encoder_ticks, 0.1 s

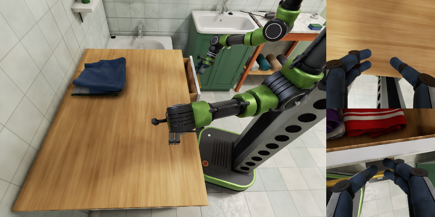R joints 32 -8 69 38 -75 20, 390 -300 790, 44 -4 -90, 23 -96 15, 8, tips 0 -13 146, 12 12 147, -12 12 147. L joints 33 -1 93 39 -100 82, 421 359 954, 0 0 -100, 34 -94 0, 32, tips 0 25 145, 12 -24 147, -12 -24 146. Torso joints 834. Base. Camera 380 705 1564, 15 -60 -78, -96 -28 3
2407,1955,2836,2486,1190,2270,8,0,-13,146,12,12,147,-12,12,147,2421,2038,3111,2496,908,2975,32,0,25,145,12,-24,147,-12,-24,146,834,0,0,2048

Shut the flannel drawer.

2381,1973,2815,2501,1214,2276,9,0,-13,146,12,13,147,-12,12,146,2421,2038,3110,2496,908,2975,32,0,26,145,12,-25,147,-12,-23,147,834,0,0,2048
